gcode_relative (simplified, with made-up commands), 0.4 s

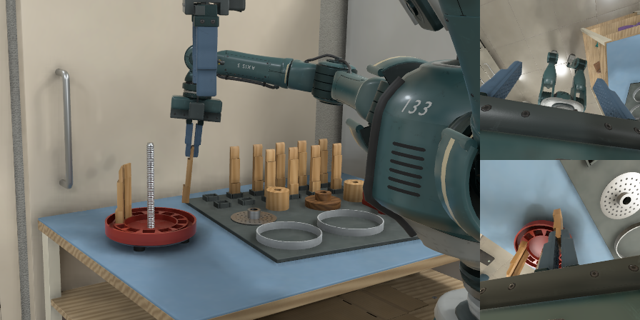R 385 -645 165, 9 5 -99, -100 1 -9, 6. L 398 125 414, 0 0 -100, 0 -100 0, 110. Base. Camera 439 963 508, -10 -97 -22, -100 10 2

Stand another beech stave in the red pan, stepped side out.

T1 G91 G1 X41.3 Y32.1 Z4.7 A0.9 B-2.6 C-33.4 S0.0
